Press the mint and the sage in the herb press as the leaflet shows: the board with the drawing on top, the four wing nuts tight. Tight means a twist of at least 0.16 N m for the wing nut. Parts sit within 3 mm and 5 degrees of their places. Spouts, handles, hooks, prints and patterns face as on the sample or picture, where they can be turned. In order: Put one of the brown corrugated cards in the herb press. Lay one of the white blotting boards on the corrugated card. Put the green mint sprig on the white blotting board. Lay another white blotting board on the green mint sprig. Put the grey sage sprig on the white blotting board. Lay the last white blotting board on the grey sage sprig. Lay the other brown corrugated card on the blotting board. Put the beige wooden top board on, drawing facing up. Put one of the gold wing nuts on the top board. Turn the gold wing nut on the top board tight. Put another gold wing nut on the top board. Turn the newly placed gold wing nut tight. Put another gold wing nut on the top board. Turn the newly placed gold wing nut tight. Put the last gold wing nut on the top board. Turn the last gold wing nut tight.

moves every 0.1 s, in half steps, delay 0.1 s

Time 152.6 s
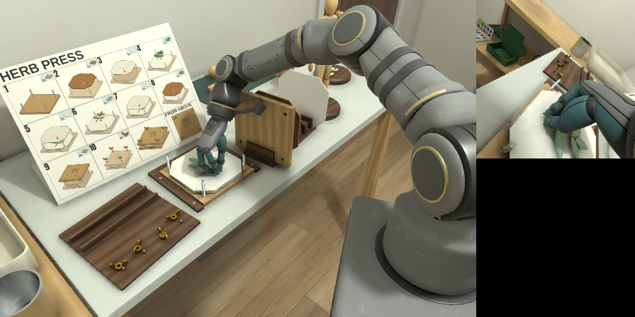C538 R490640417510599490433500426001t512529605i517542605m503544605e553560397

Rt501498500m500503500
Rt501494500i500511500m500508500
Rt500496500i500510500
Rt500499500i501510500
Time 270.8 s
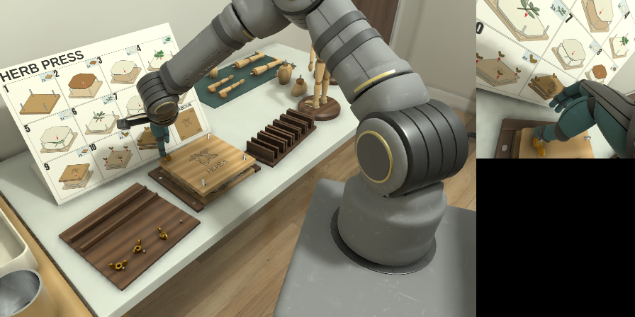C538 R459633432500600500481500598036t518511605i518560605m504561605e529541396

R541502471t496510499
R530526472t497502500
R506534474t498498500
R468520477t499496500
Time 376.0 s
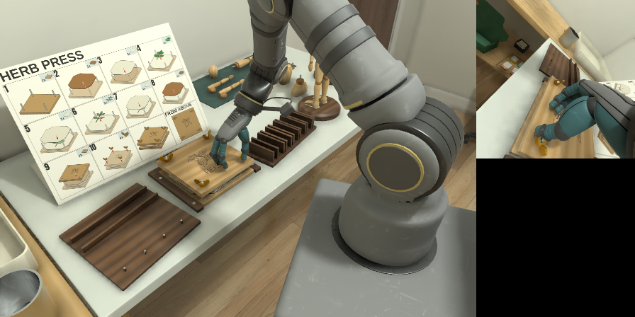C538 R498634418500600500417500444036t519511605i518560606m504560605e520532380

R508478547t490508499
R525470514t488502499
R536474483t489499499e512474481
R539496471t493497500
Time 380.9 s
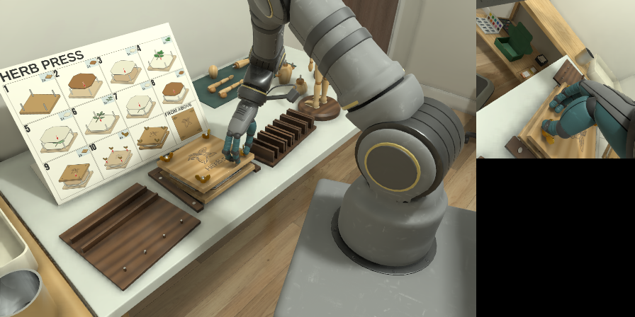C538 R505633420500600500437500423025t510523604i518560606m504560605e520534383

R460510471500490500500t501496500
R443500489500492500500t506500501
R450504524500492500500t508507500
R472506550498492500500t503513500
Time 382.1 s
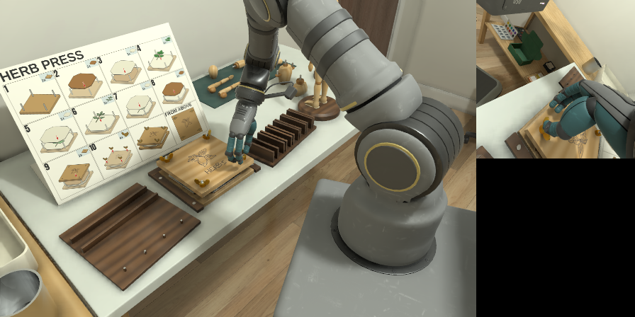C538 R506633420500600500448501414025t511522604i518560606m504560605e520535384

R458508472500492500500
R444500497500492500500
R454494526500492500500
R470488544500492500500t494503500
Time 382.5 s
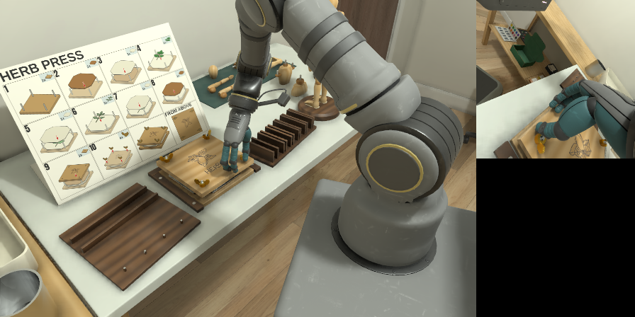C538 R501635416501600500452500412032t521516604i518560606m504560605e517536382

R500474542500490500500t492501501
R530462531500490500500t490498500
R546464522500490500500t491496500
R547474518500492500500t493495500
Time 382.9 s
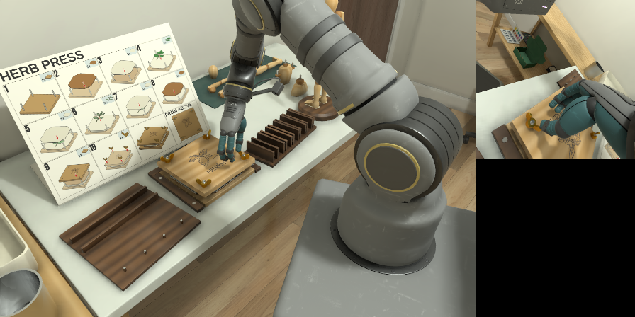C538 R501631422501600500457500410026t513521604i518560606m504560605e517538384

R533486513t500498500
Rt503499500
hold
hold
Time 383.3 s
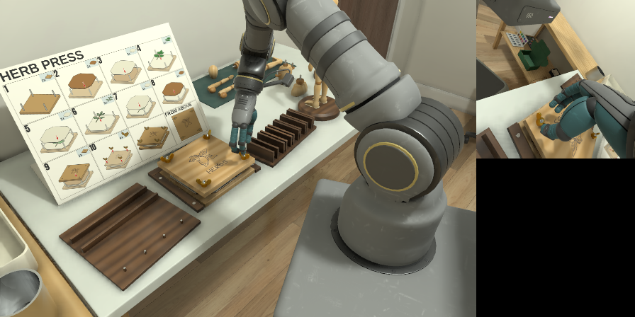C538 R506628424501600500459500409029t511518604i518560606m504560605e520537385

Rt501500500
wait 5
R497514486
R496528474500500502500e489502491
R501540470
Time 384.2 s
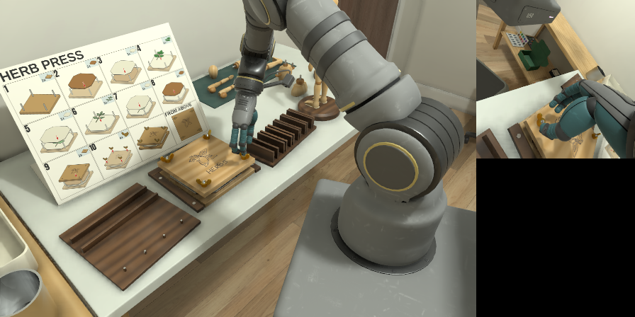C538 R506629423501600500459500409030t512518604i518560606m504560605e520537385

R504542474
R499526468
R485510461
R464498469
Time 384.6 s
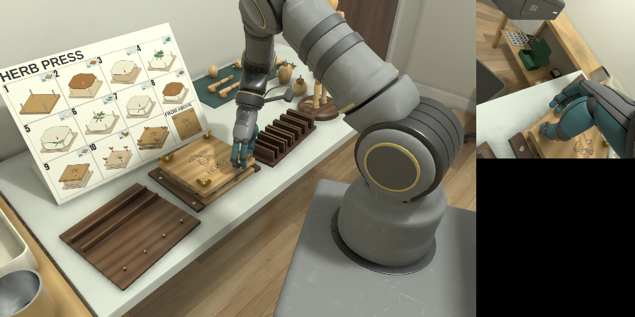C538 R506635418500600500459500409031t512517604i518560606m504560605e518538385

R449496488
R450500518t499505500
R463500539t494507500
R490500551t492506500
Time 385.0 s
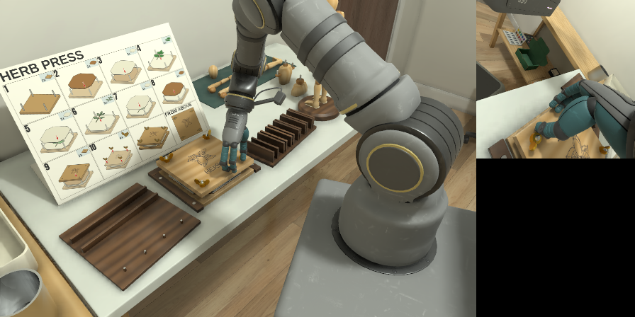C538 R500635416500600500459500409030t520517605i518560606m504560605e517537383

R512496551t490502500
R520482530t489497500
R518468501t493494500e505480488
R522470478t497493500
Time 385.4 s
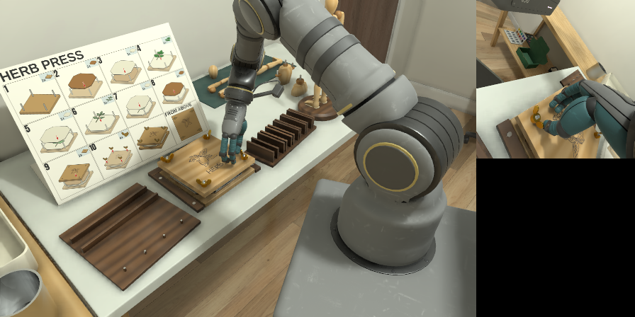C538 R501633423500600500459500409024t509524604i518560606m504560605e517540386

R527486470t500494500
R534514483t504497501
R530532497t505499501
R513532487
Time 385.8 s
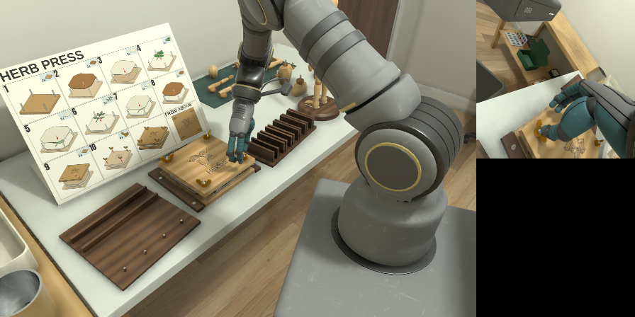C538 R505632419500600500459500409030t510517604i518560606m504560605e518536383

R491518469
R467504465
R452496480
R451500512t499503499
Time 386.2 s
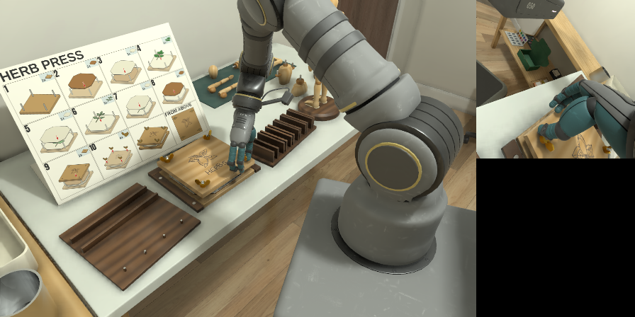C538 R504635415500600500459500409033t515514605i518560606m504560605e518536383

R461502537t496506499
R478492542t494505499
R495480536t491502499e499510508
R516470525t490498500
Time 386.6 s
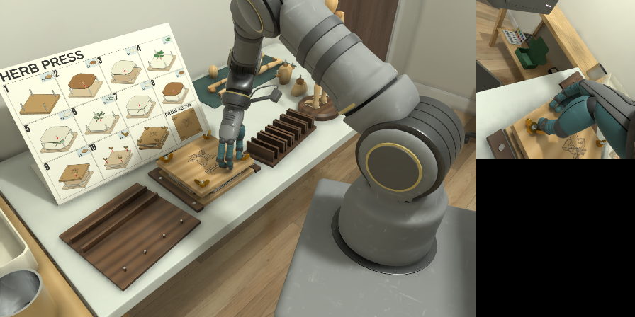C538 R499634419500600500459500409025t517523604i518560606m504560605e517539384

R535466519t493495500
R543470518t496494501
R539480515t500495501
R527490510t503498501
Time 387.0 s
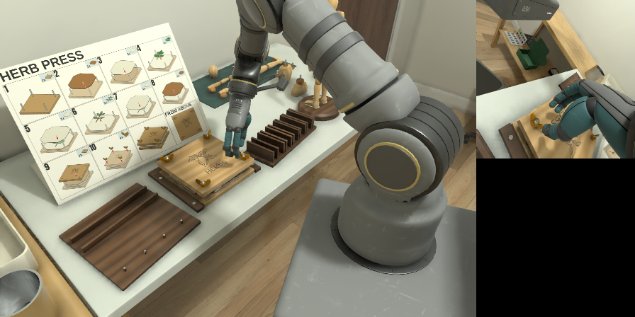C538 R504629423500600500459500409029t508519604i518560606m504560605e518538385

Rt504500500
hold
hold
Rt501500500
hold
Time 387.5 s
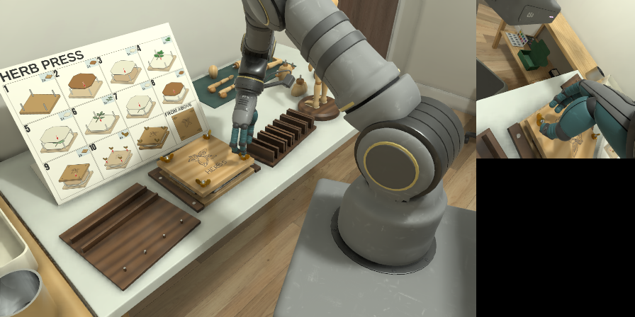C538 R506629424500600500459500409029t512518604i518560606m504560605e519537385

R500500502502502500500t500504500i500493499m500495500
R498502502502508500500t500504500
R498504500500518500500t500504500i500494500m500495500
R498506500500530500500t500504500i500496500m500495500
R498506500500538500500i500498500
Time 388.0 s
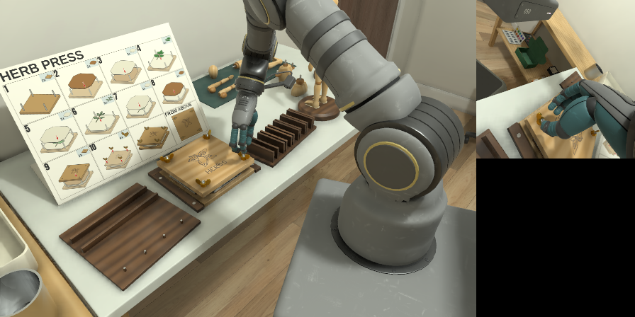C538 R506629424500600500454500411019t513522604i518554605m504555605e520537385

R500508500500542500500t500503500
R500510500500540500500i500498500
R500516500500536500500t501510497i500493498m500497498
R498520500500526500500t500501500i500499500m500499500
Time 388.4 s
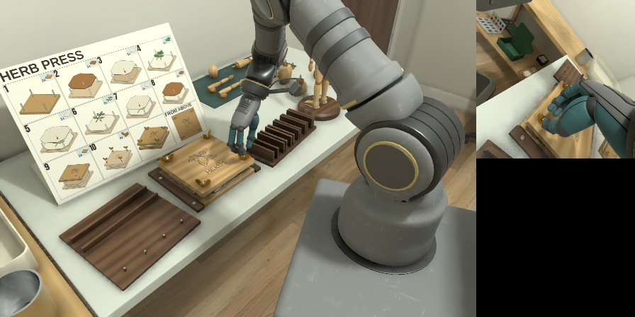C538 R506631424500600500435500424013t513526604i518551605m504552605e521535385

R498524500t501507498i500497499m500498499
R498520500500514500500t499497501i500504501m500501501e494508501
R498514500500526500500e496500496
R498506498500538500500
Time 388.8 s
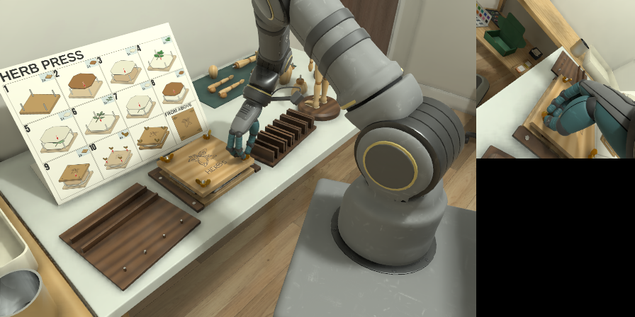C538 R506634424500600500427500431008t513530603i518550605m504551605e521535385

R498502500502548500500t500498501m500501500
R498500498500550500500
R498500498500552500500
R498498500500550500500
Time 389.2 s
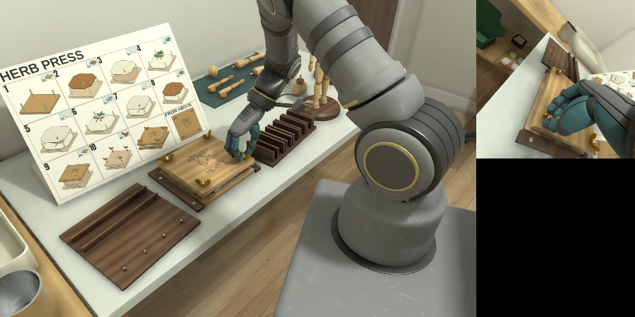C538 R505635423500600501412500452012t513527604i518552605m504552605e522533384

R498498500500550500500
R498498500500550500500
R498500500500552500500
R500500500500552500500
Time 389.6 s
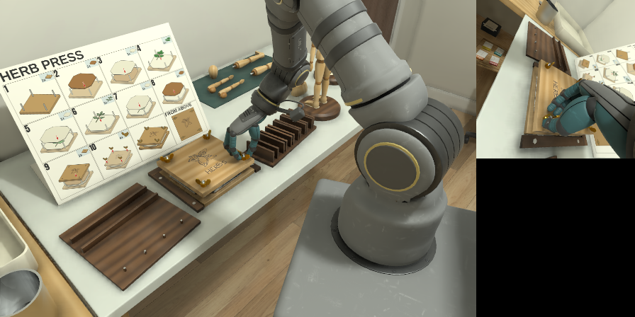C538 R505635423500600500402500479013t512526605i518552605m504553605e524529381

R500500500500552502500e506480478
R498500500500552502500
R498500500500552500500t501501500m500498500
R498500502500550500500
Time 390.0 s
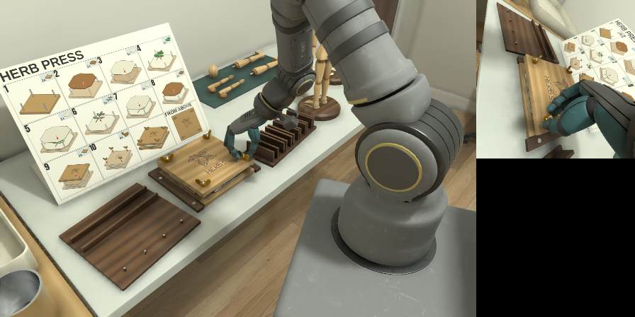C538 R505635423500600500400499508014t511525605i518552605m504554605e525526377

R500500502500550500500t503503499
R500500502500552500500m499496499
R500500502500552500500t505504499
R498500502500552500500
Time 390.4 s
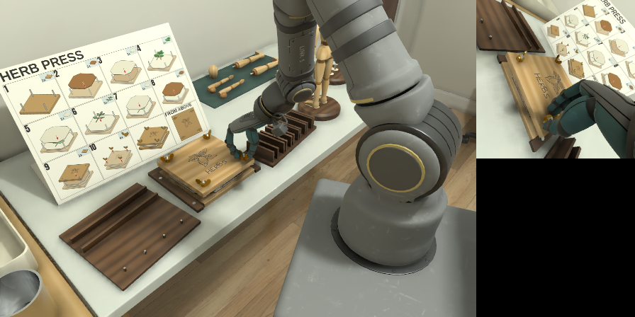C538 R505634423500600501407499536016t509524604i518552605m504554606e526523374

R498500502500552500500t507505499m499495498
R500500502500546500500
R500500500500536500500t509507499
R500500500500528500500t510507499m499494498
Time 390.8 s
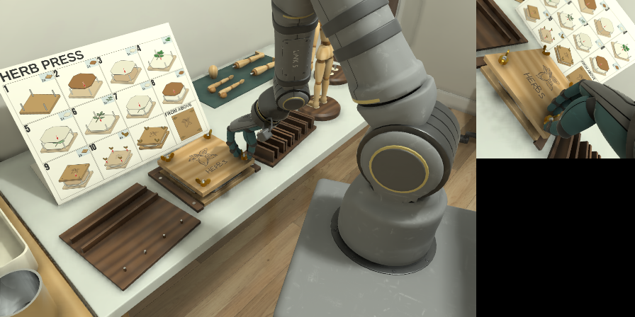C538 R504634423500600501419499559016t508524604i518552605m504554606e527521370

R500500500500522500500t511508499
R500500500500520500500t512508499m499493497
R500500502500518500500t513509499
R500500500500500500500t514509498m499492497
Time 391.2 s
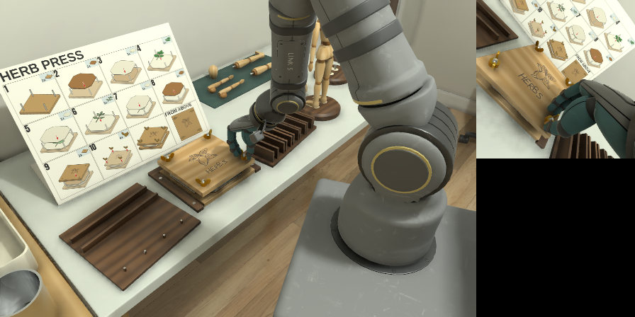C538 R504634423499600501427499568016t507524605i518552605m503554606e526520368

Rt515510498
Rt517511498m500491497
Rt517511497
Rt518511497m500490496
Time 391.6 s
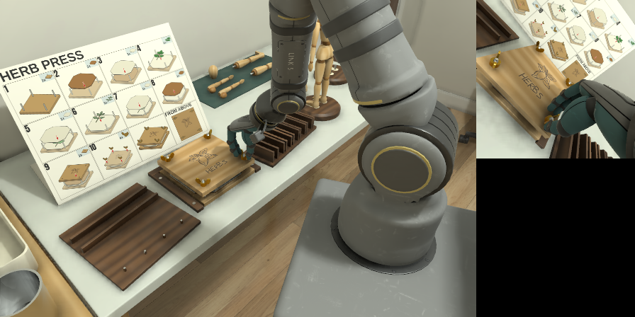C538 R504634423499600501426499567016t508524605i518552605m504554606e526520368

Ri500501500
R500500502500494500500t518506497i500506500m498496496
R500500502500482500500t519499497i500512500m498503497
R500500502500470500500t520493497i500515500m498506497
R498498500498462500500t517492497m498510498
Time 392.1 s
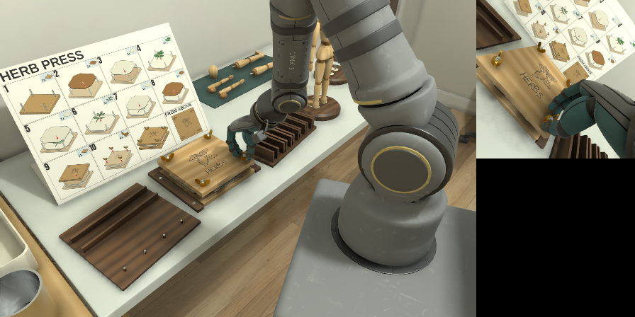C538 R505635423500600501423499564022t513522604i518557605m503556604e527521369

R496488496498464500500t512491498m500511501
R498474498500474498500t501494500m501508502
R502460500500484500500t491495502
R500452500t488497502m501501501
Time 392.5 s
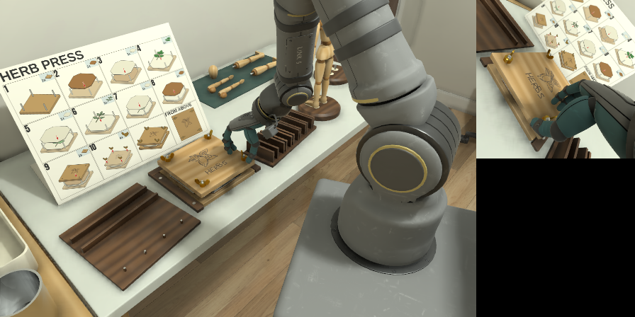C538 R504633423500600500412500548042t528513602i518568605m502567604e528521371

R493452491500492500500t488499502
R482456478500488500500
R463462459500482500500
R447468441498476500500
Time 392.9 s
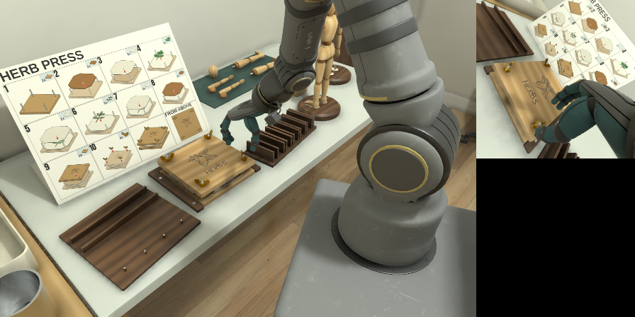C538 R503626422500600501410499543045t514510605i518568605m503568605e533517366

R434472428498472500500
R426476422500470500500
R425476417500470500500
R425476417500470500500
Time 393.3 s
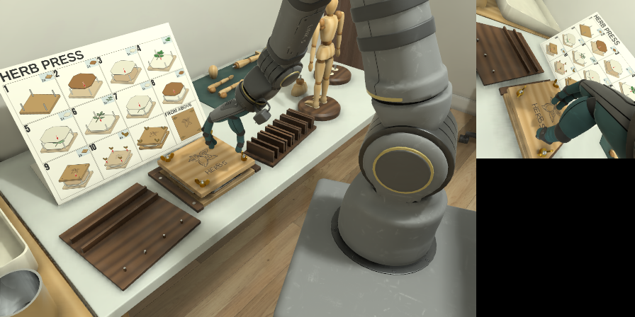C538 R494621412500600500404500529045t513510605i518568605m503568605e538513361

R426476420500470500500
R428476422500472500500
R436478430500474500500
R445482439498478500500
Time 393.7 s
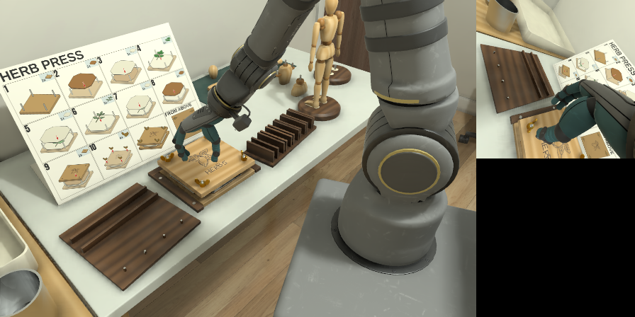C538 R482617398500600501401500513045t513510605i518568605m503568605e540512356

R458486454498482500500
R471490467
R481494482500492500500
hold
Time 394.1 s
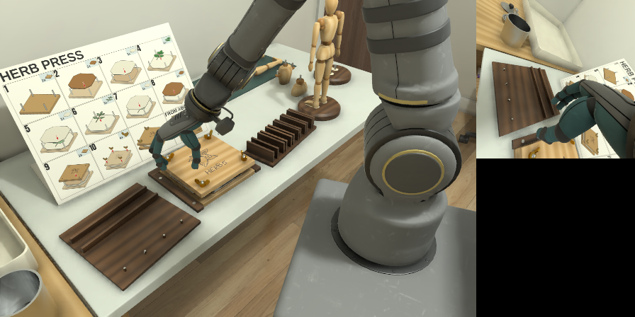C538 R474614390500600500400500502045t513510605i518568605m503568605e540512354

hold
hold
hold
R504502500494504500500
R510504499490508501500
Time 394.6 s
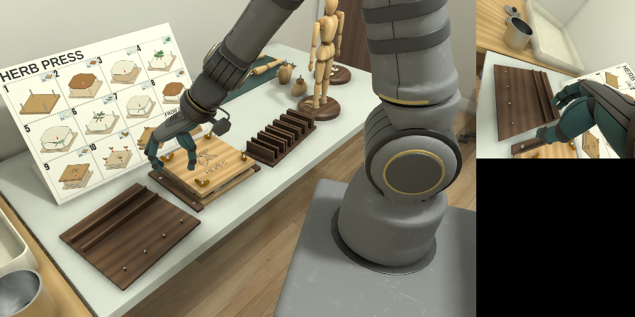C538 R473614388500600500400500500045t513510605i518568605m503568605e540512354

R520510496480514500500
R529514494474518500500
R539518495464524497500
R549520494458528497500
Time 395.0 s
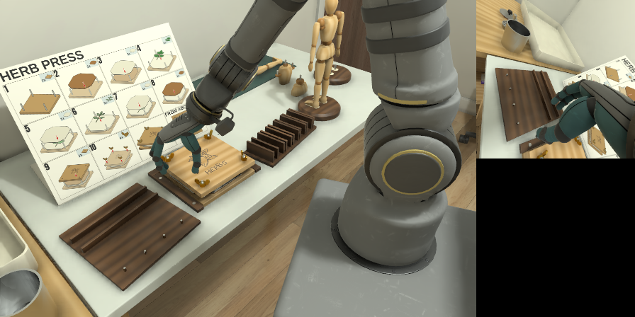C538 R476615387500600491400500506045t513510605i518568605m503568605e540512355

R559524495450534496500
R565526493446538498500
R571528494442540497500
R573528494440540497500
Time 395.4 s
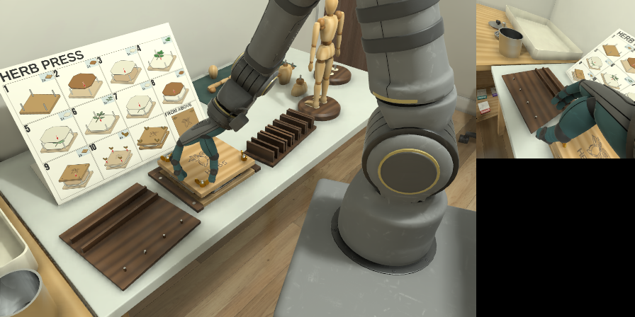C538 R484619386498594467403506523045t513510605i518568605m503568605e538513358

R575528494440540495500
R575528494440540495500
R575528494440542495500
R575528494440542497500
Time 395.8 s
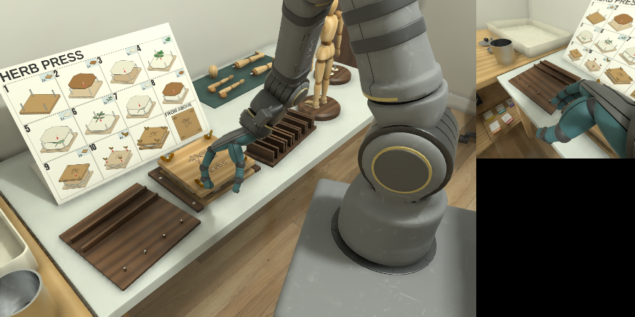C538 R496623384489578439411519541045t513510605i518568605m503568605e533516365

R573530496440542497500
R570530500440540497500
R568532504440540497500e478572591
R564534505440540497500
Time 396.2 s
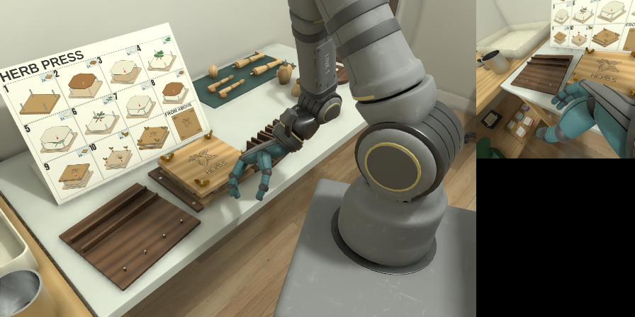C538 R508627382473555421422536551045t513510605i518568605m503568605e529524377

R560538507440540497500
R555540509440540497500
R553544512440542495500
R549546516442542495500
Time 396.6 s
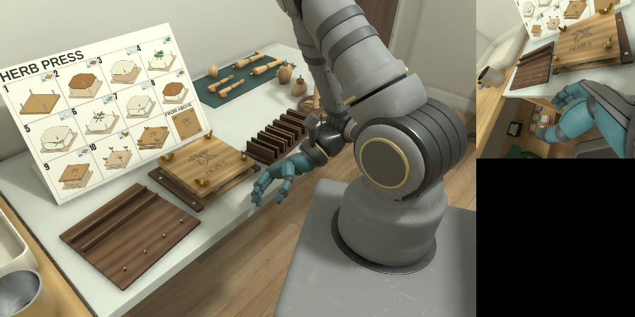C538 R517632383455527415435555552045t513510605i518568605m503568605e528537392

R543548518442540497500
R539550519442540497500
R535552519440540497500
R533554519440540497500e543594540
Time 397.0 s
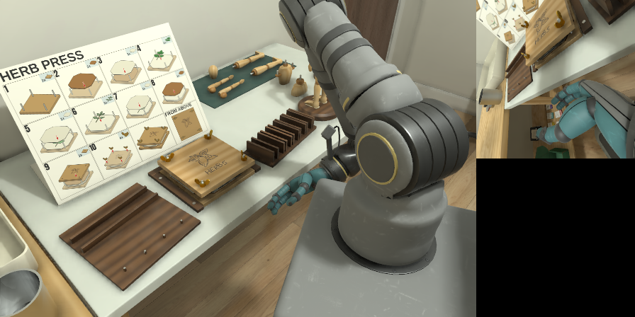C538 R524639386436500423447572544045t513510605i518568605m503568605e534552404

R529554518440540497500
R527554518442540497500
R523552518446536498500
R519548518452532498500
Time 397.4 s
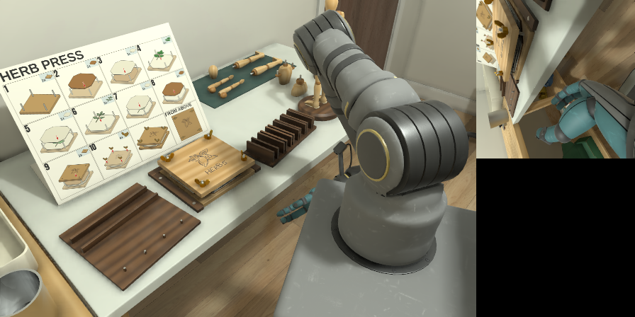C538 R529647390421478443457586528045t513510605i518568605m503568605e541567410

R513540515460528499500
R509532513466524497500
R507524511474518498500
R505518508480512498500e522516502
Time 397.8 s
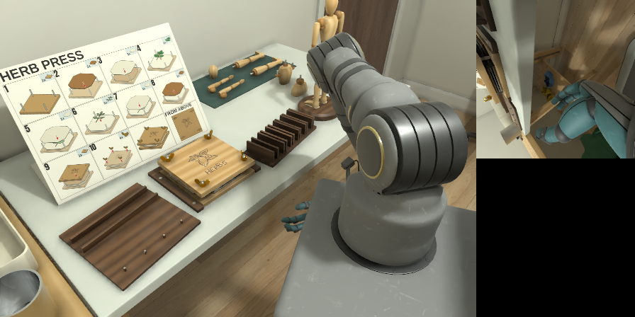C538 R531654393412467464461591513045t513510605i518568605m503568605e548577411

hold
hold
hold
R498500502
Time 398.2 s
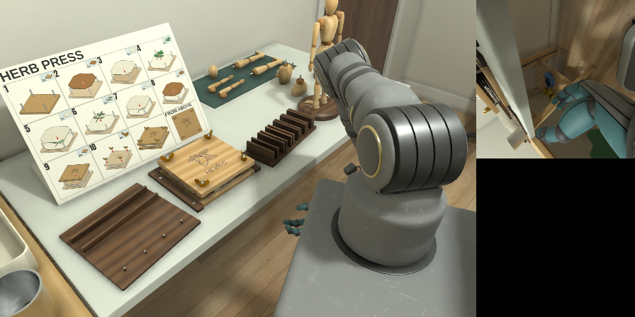C538 R532656394411465472462592507045t513510605i518568605m503568605e550579412

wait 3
R498496500494502501500
R496490498488504501500
R492482497478506502500e512490501
R488476495468508503500e522482502
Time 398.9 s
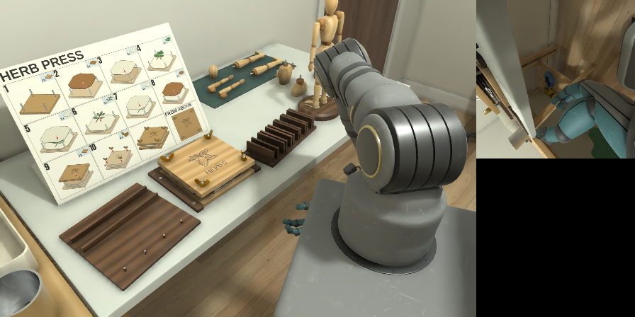C538 R532655395411464474462592505045t513510605i518568605m503568605e550579412

R482470495457510506500
R478466494447512508500e522480502
R472462496439514509500
R468460497433514508500e520476500
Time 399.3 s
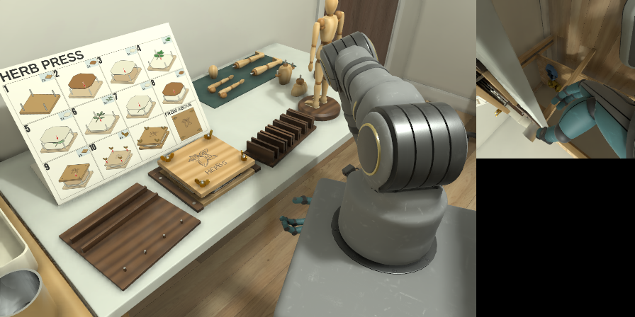C538 R529651394411457487459590487045t513510605i518568605m503568605e553575412

R464458499429514510500e526468500
R462458501429512510500e526472498
R460458503427512510500e518474498
R460462503427512510500e518474498
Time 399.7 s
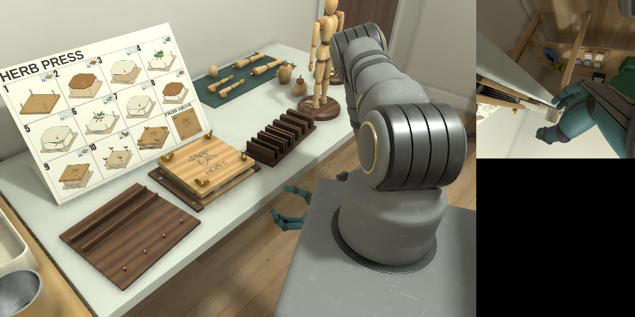C538 R524644395413452512452577458045t513510605i518568605m503568605e557571412

R457462506427510510500e512476497
R455464508427510512500e504478498
R453466510427510512500e512478497
R453466512427510512500e518476496
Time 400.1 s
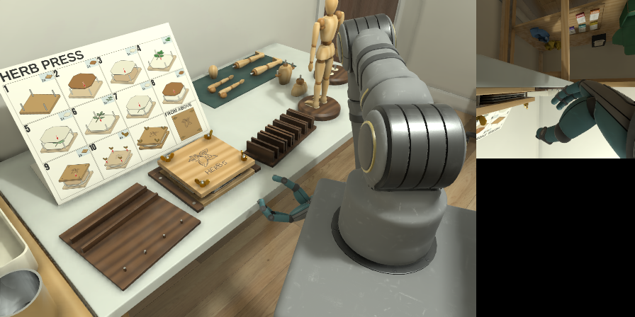C538 R518638396417457536445551434045t513510605i518568605m503568605e559567411

R453466514427508512500e514476495
R452466516427506512500
R452466516427504512500
R454466518427504514500
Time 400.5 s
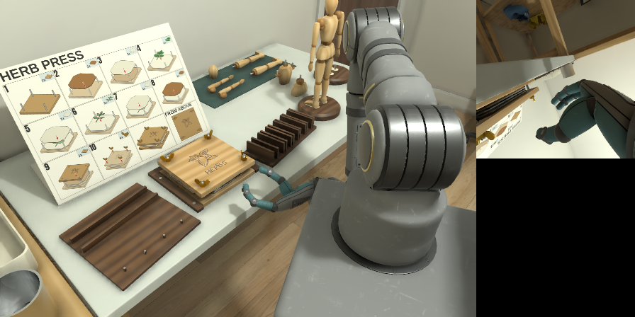C538 R510633399422471556439517423045t513510605i518568605m503568605e561563411

R456464518427504514500
R458464519429502514500
R462466517435500515500
R466470517441500515500
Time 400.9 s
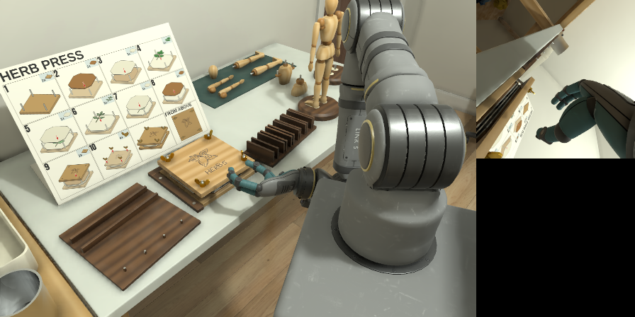C538 R503628403425491565437481425045t513510605i518568605m503568605e559558410

R473474516449500514500
R479478514457500512500
R485482509467500509500
R490488505477500508500
